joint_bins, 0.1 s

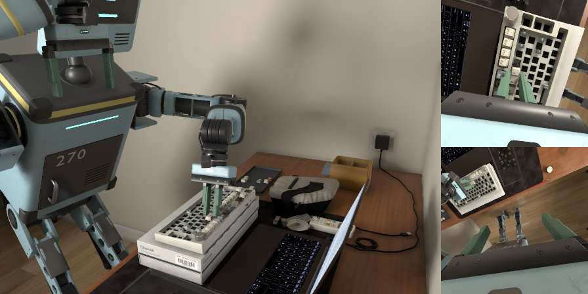R joints 157 32 -78 95 -53 116 -105, 400 -149 1216, 1 0 -100, 0 -100 0, 110. L joints 113 35 -85 102 -95 74 -13, 531 84 867, 11 -30 -95, -98 -18 -6, 19. Torso joints 359. Base. Camera 1073 -561 1319, -59 75 -31, 79 61 -2

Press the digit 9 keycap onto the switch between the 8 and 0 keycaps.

128 128 128 128 128 128 128 255 128 128 128 128 128 128 128 44 128 128 128 128
